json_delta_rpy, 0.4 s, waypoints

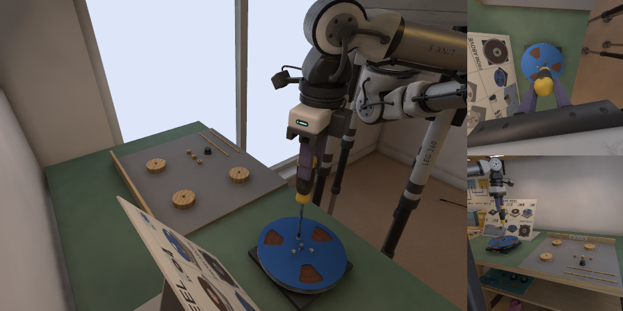R 687 -14 240, -1 0 -100, -100 3 1, 31. Camera 1074 124 520, -66 -52 -55, -61 79 -1

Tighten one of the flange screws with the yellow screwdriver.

{"arm": {"position": {"x": -1.5, "y": 0.6, "z": 0.5}, "rotation": {"roll": 0.1, "pitch": -0.2, "yaw": 56.7}, "grip": 0.20}}
